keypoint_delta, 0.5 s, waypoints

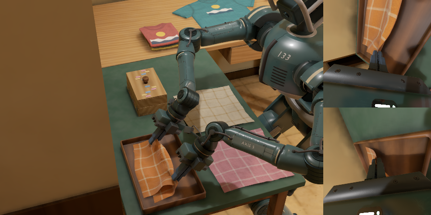R -61 1020 1057, -60 78 -19, 74 63 23, 3. L 17 1008 877, -61 77 -18, 74 64 22, 2. Base. Camera 1062, -2 63 77, 100 3 0

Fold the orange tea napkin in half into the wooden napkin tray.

R520505506501500501494494499 L521515506494495499501501501 B500500500
